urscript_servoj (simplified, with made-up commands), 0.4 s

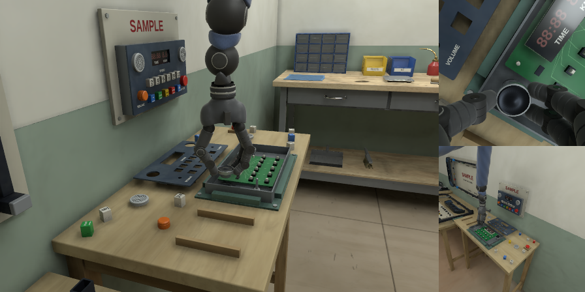R joints -22 125 -42 116 -18 8 -20, 379 -748 70, 0 2 -100, -70 71 1, 35, tips 0 -29 176, 15 28 178, -15 28 178. Torso joints 813. Base. Camera 1023 -329 404, -78 -53 -34, -55 83 -2
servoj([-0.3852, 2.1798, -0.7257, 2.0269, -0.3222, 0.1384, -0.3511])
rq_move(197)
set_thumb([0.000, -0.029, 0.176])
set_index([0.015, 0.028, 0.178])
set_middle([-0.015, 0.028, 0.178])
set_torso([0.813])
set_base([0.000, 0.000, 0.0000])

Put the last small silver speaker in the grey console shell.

servoj([-0.4082, 2.1785, -0.6928, 2.0211, -0.3473, 0.1365, -0.3389])
rq_move(223)
set_thumb([0.000, -0.020, 0.173])
set_index([0.015, 0.020, 0.176])
set_middle([-0.015, 0.021, 0.177])
set_base([0.000, 0.000, 0.0007])
